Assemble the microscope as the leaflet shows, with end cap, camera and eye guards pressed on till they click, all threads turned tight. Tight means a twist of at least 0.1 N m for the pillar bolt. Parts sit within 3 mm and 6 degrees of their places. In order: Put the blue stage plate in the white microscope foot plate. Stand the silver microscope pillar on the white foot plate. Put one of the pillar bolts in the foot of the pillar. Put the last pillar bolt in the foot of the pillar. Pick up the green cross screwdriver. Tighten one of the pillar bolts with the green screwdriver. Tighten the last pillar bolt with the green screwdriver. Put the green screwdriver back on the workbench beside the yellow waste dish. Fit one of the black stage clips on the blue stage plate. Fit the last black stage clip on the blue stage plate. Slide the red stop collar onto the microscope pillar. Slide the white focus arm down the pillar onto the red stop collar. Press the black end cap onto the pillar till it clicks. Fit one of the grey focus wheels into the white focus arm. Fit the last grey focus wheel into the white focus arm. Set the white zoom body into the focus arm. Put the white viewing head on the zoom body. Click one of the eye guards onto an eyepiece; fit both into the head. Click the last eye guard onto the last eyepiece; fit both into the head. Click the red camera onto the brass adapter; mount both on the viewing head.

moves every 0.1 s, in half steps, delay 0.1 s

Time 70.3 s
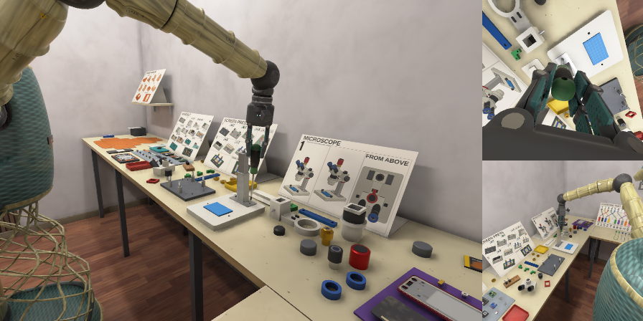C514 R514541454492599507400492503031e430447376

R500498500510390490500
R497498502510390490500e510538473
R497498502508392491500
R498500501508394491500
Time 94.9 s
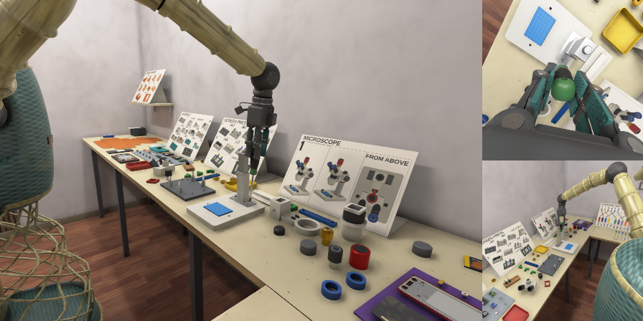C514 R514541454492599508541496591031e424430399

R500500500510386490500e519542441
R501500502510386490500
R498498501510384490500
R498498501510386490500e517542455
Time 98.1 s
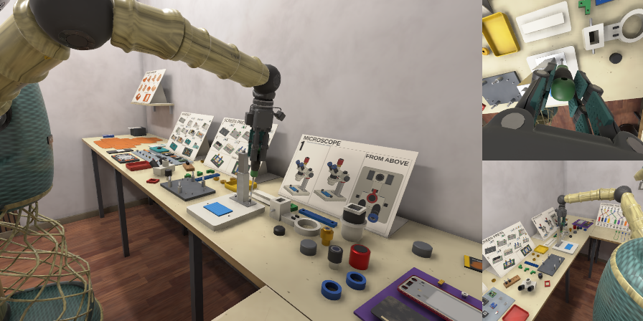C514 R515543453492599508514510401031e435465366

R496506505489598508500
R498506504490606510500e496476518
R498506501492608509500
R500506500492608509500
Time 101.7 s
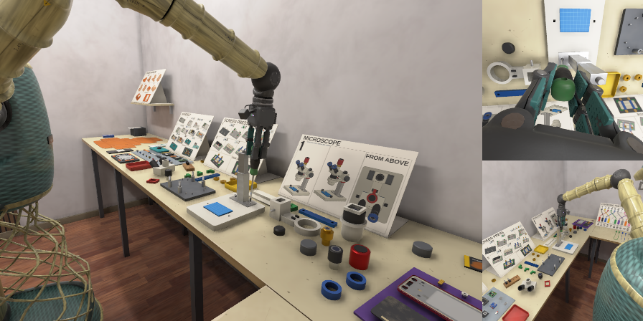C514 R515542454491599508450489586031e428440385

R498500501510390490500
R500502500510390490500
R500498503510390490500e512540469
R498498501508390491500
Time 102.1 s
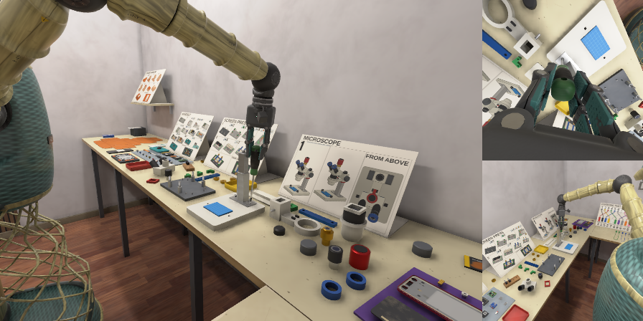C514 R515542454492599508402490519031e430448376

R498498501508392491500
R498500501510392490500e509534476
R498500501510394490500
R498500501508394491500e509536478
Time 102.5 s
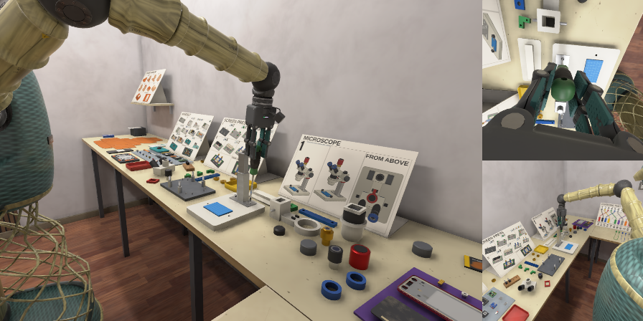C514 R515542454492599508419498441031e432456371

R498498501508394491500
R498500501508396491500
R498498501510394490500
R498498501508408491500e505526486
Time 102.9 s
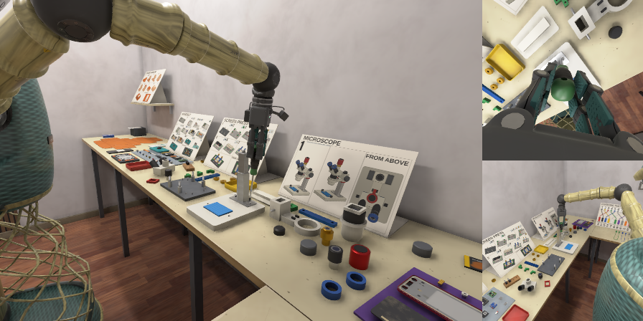C514 R515542454492599508485507401031e434462367

R498498501505446496500
R498500501502480499500
hold
hold
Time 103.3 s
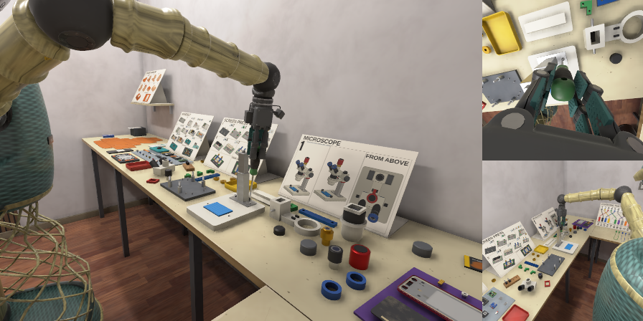C514 R515542454492599509520510402031e435466365

R498498501500500500500
hold
R500498500
R500500497
R502504496
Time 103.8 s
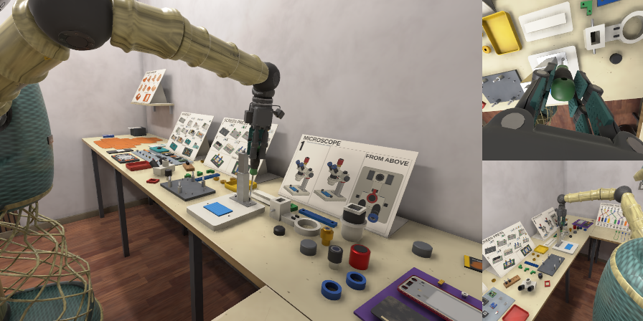C514 R515542454492599509520510402031e435466365

R502504499500498500500
R500502500
R498502501
R498506501
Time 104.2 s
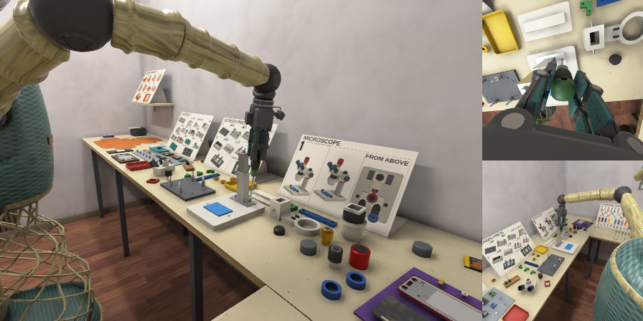C514 R515543453492599509521510403031e435466365

R498508501
R498508501497516500500
R498506504492554503500
R496506505489586506500e499480516
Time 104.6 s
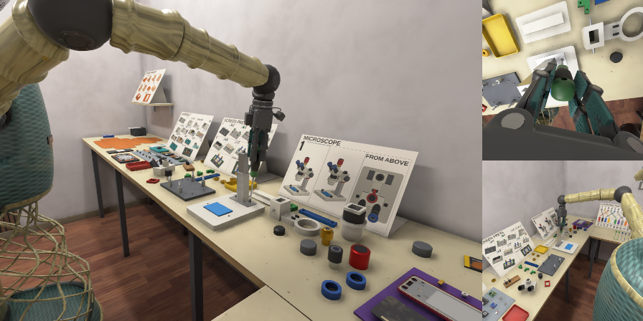C514 R515544453492599509511510401031e435466365

R498506504489602508500
R498506501490606510500
R500506500490608510500e497476520
R498506501490610510500
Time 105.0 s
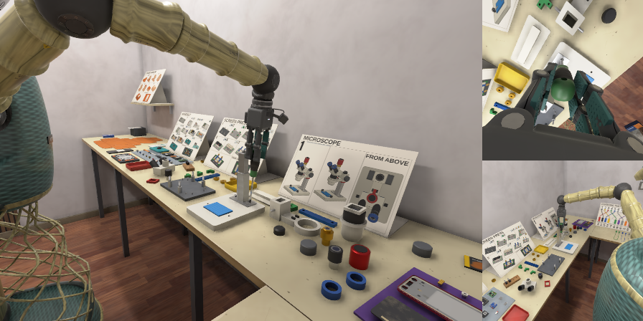C514 R515544454492599508440501420031e434460369

R498506501490610510500
R498506501490612510500
R498506501490612510500e493470525
R500506500490612510500
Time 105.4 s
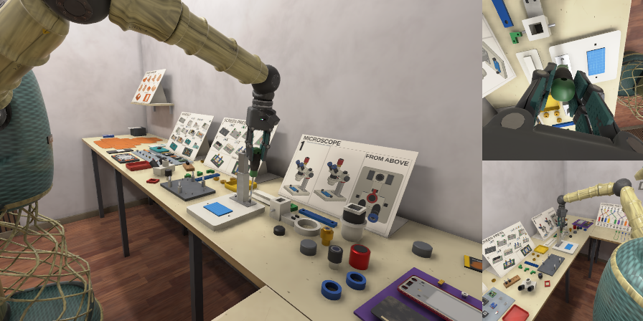C514 R515544454491599508401492489031e432454373

R499506498490612510500
R498506501490612510500e491466534
R497506502488612511500
R498506501490612510500
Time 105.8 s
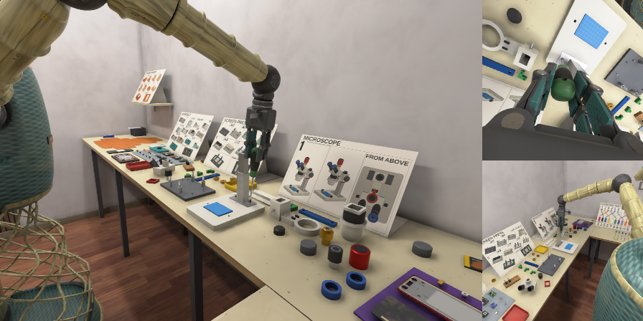C514 R515544454492599509426488566031e430447378

R498506501490612510500e488462544
R497506502490610510500
R497506502488612511500
R498506501488612511500e488464558
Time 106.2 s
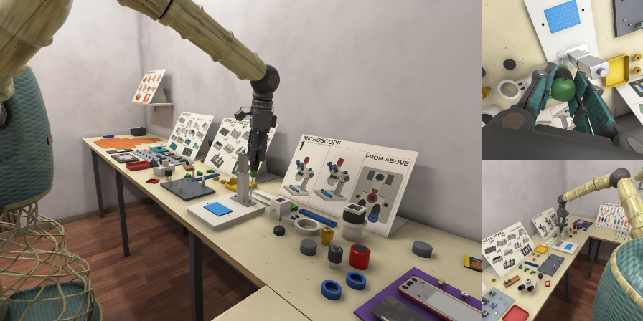C514 R514544454492599510499490600031e427438387

R498506501488610511500
R498506501490604510500
R498506501493566508500
R498506501495524504500
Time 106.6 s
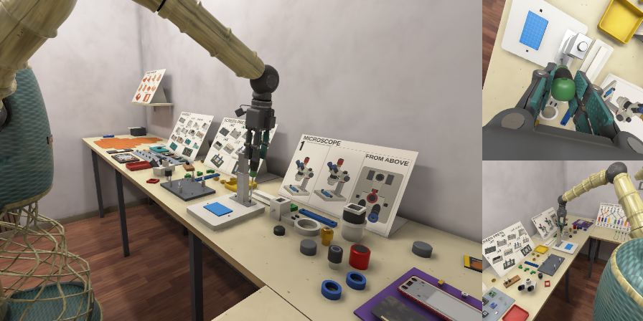C514 R514544454493599510569498573031e424430399

hold
hold
R498506501495540506500
R498506501492578509500e492486550
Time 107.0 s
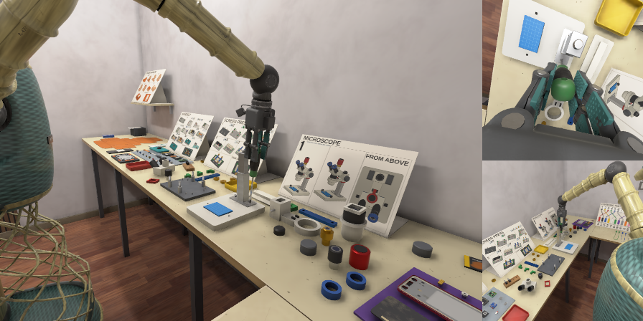C514 R514544454492599510574499567031e424429401

R497506502490592510500
R498506501490594510500
R498506501491594512500
R498506501491590512500e491494562
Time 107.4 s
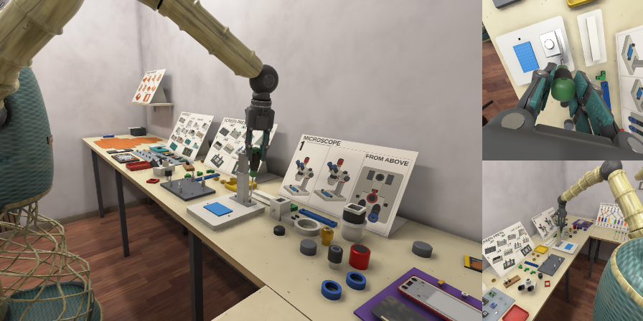C514 R514544454493599509600507507031e421425413

R498506501495558506500
hold
hold
R500506500498504501500
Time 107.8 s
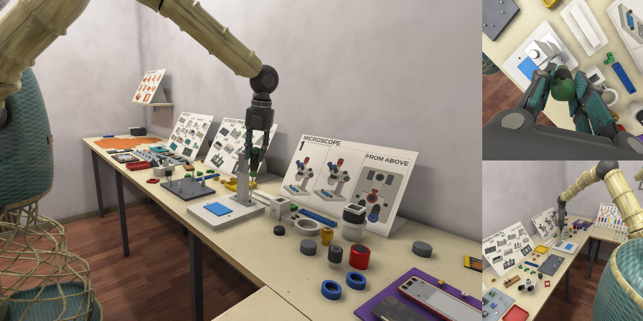C514 R514544454492599509596510475031e420424420

hold
R500502500500498500500
R499498498500492500500
R500492500
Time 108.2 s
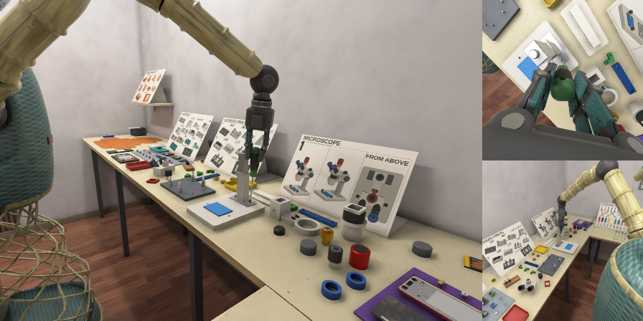C514 R514544454492599509597510476031e420424421

R500488500
hold
R498496501
hold
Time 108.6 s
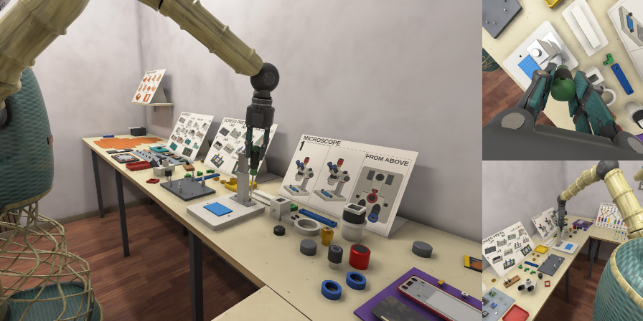C514 R514542454492599508597510478031e419424420

hold
R500488503502492499500
R499476506500480497500
R501466512501460494500
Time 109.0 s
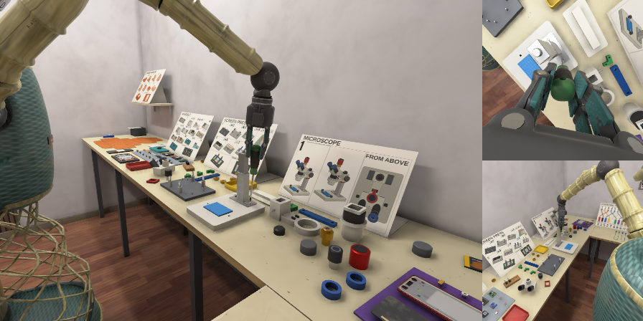C514 R515541454492599508598509482031e419424420

R503464520502442493500
R505464524502432493500e505502469
R505466526502428493500
R503468525502426493500
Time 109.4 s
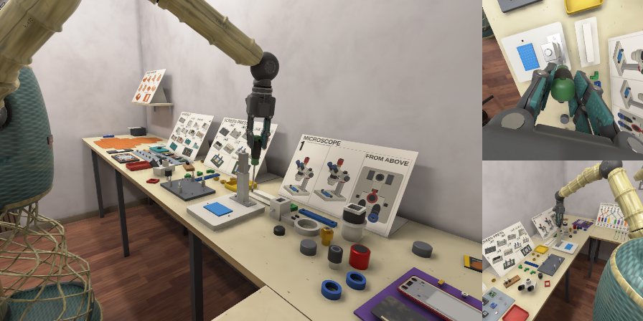C514 R515533458494600506597505525031e418423416

R502470526502426493500
R499472526502426493500
R501474524501426494500e509510471
R497474522501428494500
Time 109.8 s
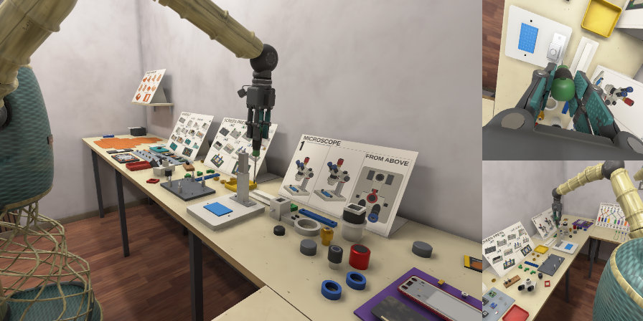C514 R516527464495600505569500573031e419423411

R497476522501426494500
R492476523501426494500
R489476523499426496500
R488480521500428497500e506512478
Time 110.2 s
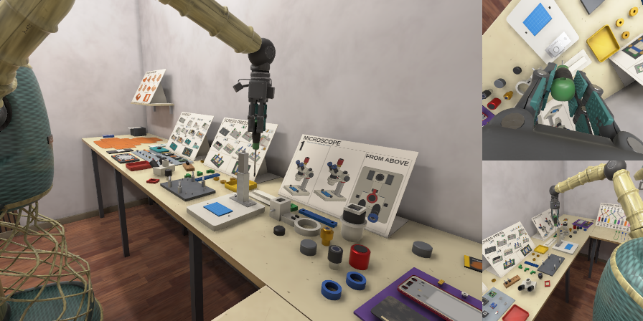C514 R515522468497600503519498598031e421425406

R487482522500428497500e508514477
R485484521499426496500e506510481
R483482520498424497500e505508484
R479484523498426497500e505508484
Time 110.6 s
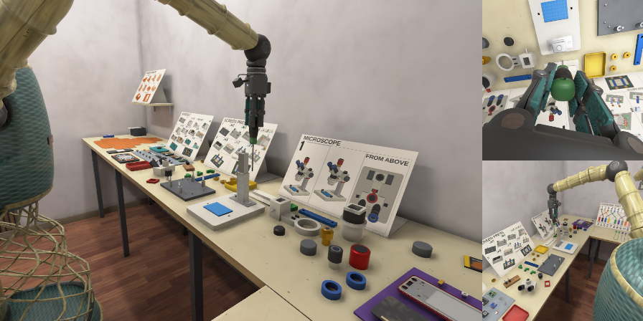C514 R512519473499600501465499594031e422427402

R481488521499428498500e505508484
R479492518499426498500e505510484
R477494519496426498500e505510484
R474496519496426498500
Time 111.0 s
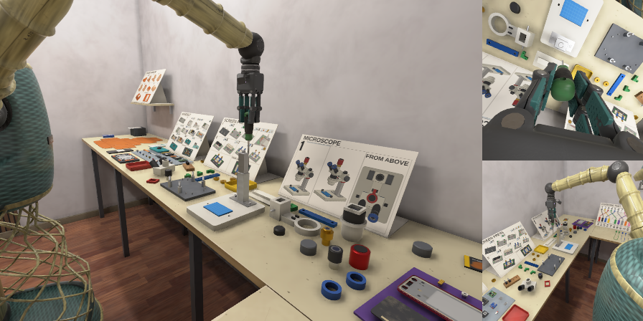C514 R508517477500600499421501561031e423429398

R473500517497426500500
R472508513497426500500
R476512511496426501500
R478518507496426501500e512522479
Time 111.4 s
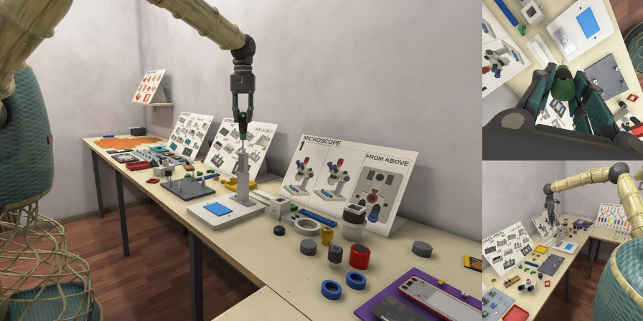C514 R503517480502600497400502509031e424431395

R480524503496426501500e514526475
R482528496494426499500e514524475
R484528492494426499500e512524476
R484530492494428502500e512526476
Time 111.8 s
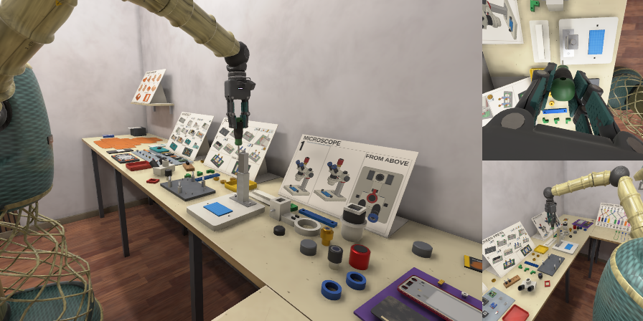C514 R499523480504600495411501455031e426436390

R486532491494428502500e513528478
R489534488494426502500e513526478
R486538488492426503500e513528478
R487540490492430503500e513528480
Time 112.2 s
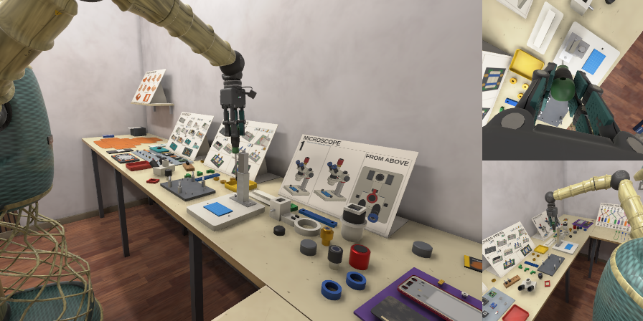C514 R496530478506600493447497415031e429441385

R488540491494436502500e511526484
R494536495496458501500e510522490
R498530497498480501500
R498520501
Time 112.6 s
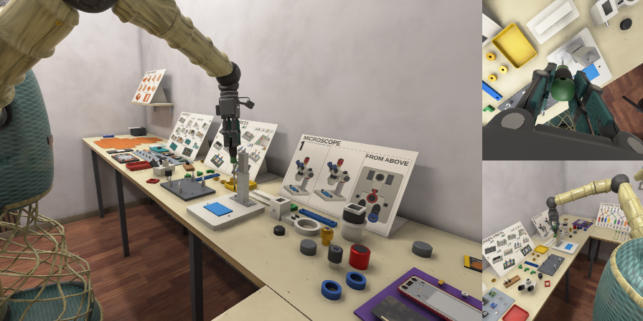C514 R494538476508599491484493402031e431447382

R498508501500498500500
hold
hold
hold
